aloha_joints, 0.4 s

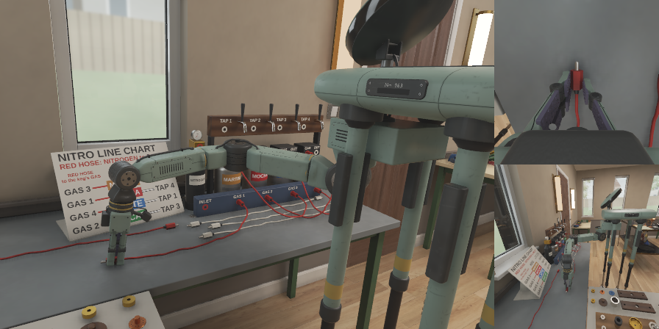R joints -29 93 -96 70 93 -77 16, 505 600 761, 1 14 -99, 99 -12 -1, 19. Torso joints 596. Base. Camera -389 707 1271, 83 -49 -25, -50 -87 5
[-0.509, 1.624, -1.677, 1.222, 1.625, -1.353, 0.283, 0.16, 0.596, 0.000, 0.000, 0.000]

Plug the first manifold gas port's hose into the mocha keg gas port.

[-0.478, 1.690, -1.617, 1.237, 1.656, -1.430, 0.303, 0.00, 0.602, 0.000, 0.000, 0.000]
